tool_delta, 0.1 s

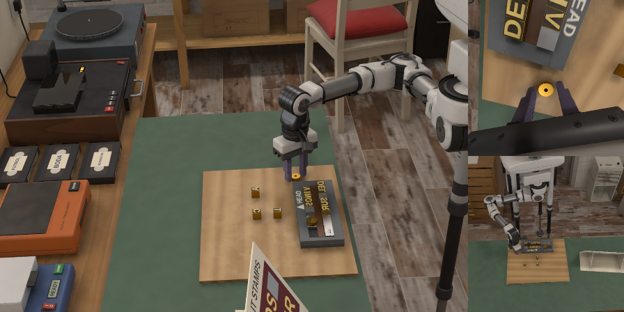R 105 1123 1615, 0 100 0, -86 0 -51, 37. Base. Camera 1150, -3 55 84, 100 5 0

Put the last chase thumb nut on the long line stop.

R500500504 B500500500
